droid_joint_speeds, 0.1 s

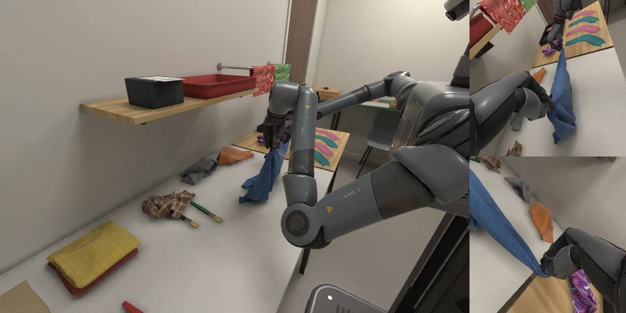R joints 32 97 -55 112 77 -26 16, 561 -397 897, 5 1 -100, 95 32 5, 0, tips 14 36 124, 24 49 124, 6 52 127, -13 48 121. L joints 36 20 -29 126 46 -101 12, 474 -11 1023, -4 1 -100, -57 82 3, 0, tips 13 -47 121, 23 -43 122, 6 -56 129, -13 -47 121. Torso joints 644. Base. Camera 232 672 1317, 47 -77 -43, -85 -53 2

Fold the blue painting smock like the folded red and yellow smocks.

[-0.07, -0.01, -0.05, 0.06, -0.12, -0.01, 0.06, 1.00, 0.000, 0.000, 0.000, 0.000, 0.000, 0.000, 0.000, 0.000, 0.000, 0.000, 0.000, 0.000, -0.34, 0.05, -0.10, 0.23, -0.05, 0.03, 0.07, 1.00, 0.000, 0.000, 0.000, 0.000, 0.000, 0.000, 0.000, 0.000, 0.000, 0.000, 0.000, 0.000, 0.000, 0.000, 0.000, 0.00]
